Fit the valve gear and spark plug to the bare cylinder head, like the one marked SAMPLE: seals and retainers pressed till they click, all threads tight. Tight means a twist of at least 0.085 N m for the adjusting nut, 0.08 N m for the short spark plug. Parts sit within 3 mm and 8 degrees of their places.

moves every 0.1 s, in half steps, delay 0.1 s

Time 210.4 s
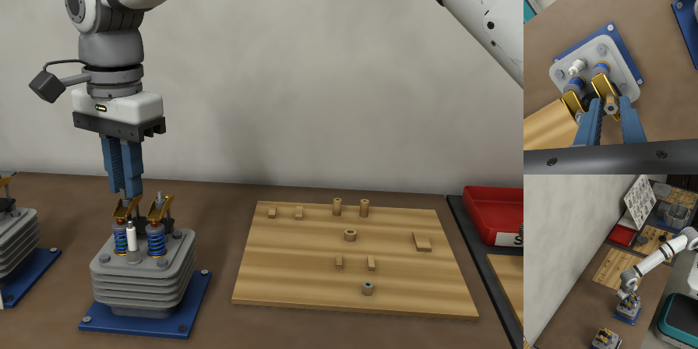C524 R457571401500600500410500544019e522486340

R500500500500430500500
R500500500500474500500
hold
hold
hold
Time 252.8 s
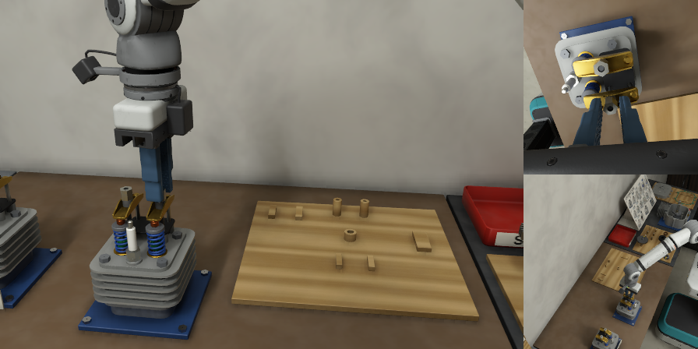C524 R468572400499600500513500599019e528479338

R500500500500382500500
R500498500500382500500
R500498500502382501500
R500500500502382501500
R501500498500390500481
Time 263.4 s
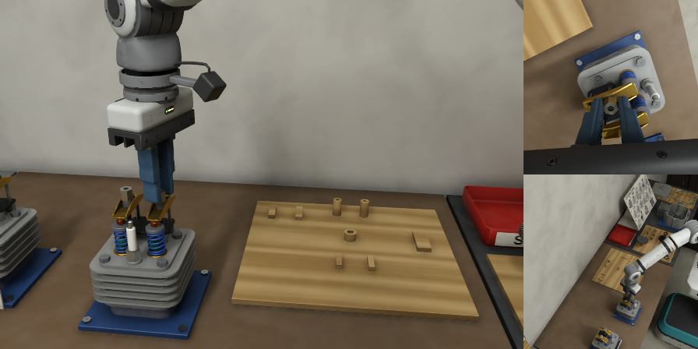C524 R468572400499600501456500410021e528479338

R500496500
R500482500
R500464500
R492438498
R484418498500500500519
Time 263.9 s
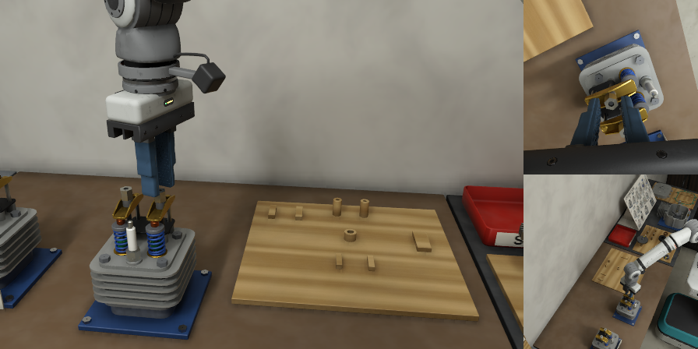C524 R468569400499600501456500410021e529478337

R474412495
R468418495
R470440496
R478464498
R488484499
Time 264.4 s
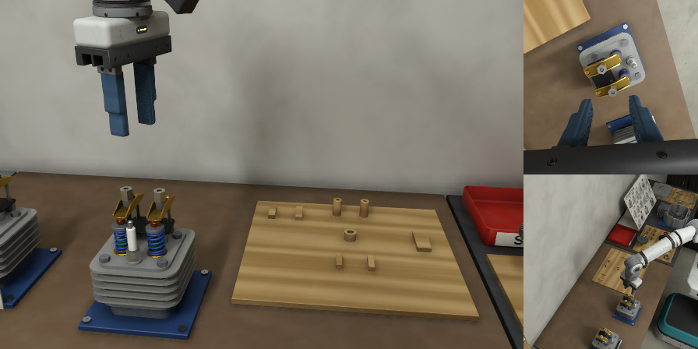C524 R461548399499600501456500410040e528477335

R496494499
hold
hold
hold
hold
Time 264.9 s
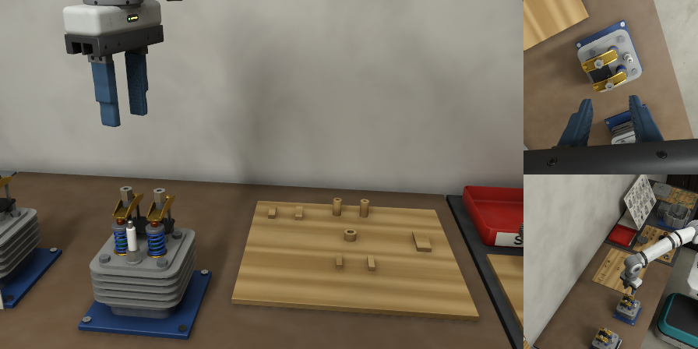C524 R460546399499600500456500410040e527478335

hold
hold
hold
hold
hold
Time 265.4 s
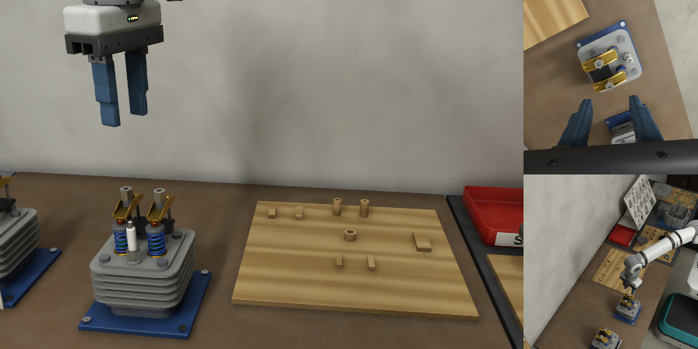C524 R460546399499600500456500410040e527478335

done
